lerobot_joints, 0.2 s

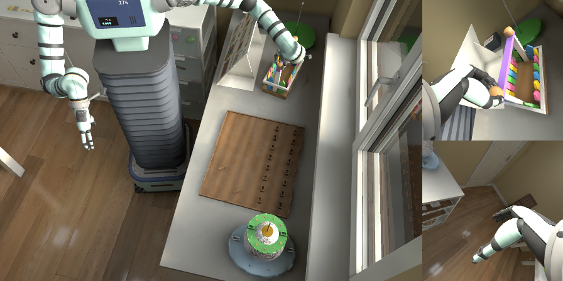R joints 33 14 -25 115 57 -133 86, 456 -99 365, 0 0 -100, 100 0 0, 81, tips 13 -10 103, 18 89 104, 3 90 105. L joints -32 58 21 78 111 -140 -143, 23 652 204, 0 0 -100, 97 26 0, 21, tips 14 -22 104, 18 -55 105, 3 -56 106. Torso joints 439. Base. Camera 1137 318 1405, -52 0 -85, 5 100 -3
{"right_j1.pos": 32.7, "right_j2.pos": 14.4, "right_j3.pos": -25.1, "right_j4.pos": 114.8, "right_j5.pos": 56.7, "right_j6.pos": -132.9, "right_j7.pos": 86.5, "right_grip.pos": 100, "right_thumb_x.pos": 12.7, "right_thumb_y.pos": -10.4, "right_thumb_z.pos": 103.3, "right_index_x.pos": 17.8, "right_index_y.pos": 89.0, "right_index_z.pos": 104.3, "right_middle_x.pos": 3.4, "right_middle_y.pos": 89.6, "right_middle_z.pos": 105.3, "left_j1.pos": -32.3, "left_j2.pos": 58.2, "left_j3.pos": 21.5, "left_j4.pos": 78.1, "left_j5.pos": 110.8, "left_j6.pos": -140.3, "left_j7.pos": -143.3, "left_grip.pos": 26, "left_thumb_x.pos": 13.8, "left_thumb_y.pos": -22.4, "left_thumb_z.pos": 104.4, "left_index_x.pos": 18.2, "left_index_y.pos": -55.0, "left_index_z.pos": 105.3, "left_middle_x.pos": 3.0, "left_middle_y.pos": -56.5, "left_middle_z.pos": 105.6, "t1.pos": 438.9, "forward.pos": 0.0, "left.pos": 0.0, "turn_left.pos": 0.0}

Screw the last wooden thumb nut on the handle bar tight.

{"right_j1.pos": 32.7, "right_j2.pos": 14.4, "right_j3.pos": -25.1, "right_j4.pos": 114.9, "right_j5.pos": 56.7, "right_j6.pos": -132.9, "right_j7.pos": 86.4, "right_grip.pos": 100, "right_thumb_x.pos": 12.6, "right_thumb_y.pos": -10.3, "right_thumb_z.pos": 103.3, "right_index_x.pos": 17.8, "right_index_y.pos": 89.0, "right_index_z.pos": 104.3, "right_middle_x.pos": 3.4, "right_middle_y.pos": 89.6, "right_middle_z.pos": 105.3, "left_j1.pos": -34.2, "left_j2.pos": 55.3, "left_j3.pos": 23.1, "left_j4.pos": 85.0, "left_j5.pos": 101.3, "left_j6.pos": -139.7, "left_j7.pos": -153.7, "left_grip.pos": 7, "left_thumb_x.pos": 14.3, "left_thumb_y.pos": -45.9, "left_thumb_z.pos": 95.9, "left_index_x.pos": 17.0, "left_index_y.pos": -40.4, "left_index_z.pos": 100.3, "left_middle_x.pos": 3.7, "left_middle_y.pos": -48.5, "left_middle_z.pos": 102.7, "t1.pos": 438.9, "forward.pos": 0.0, "left.pos": 0.0, "turn_left.pos": 0.0}
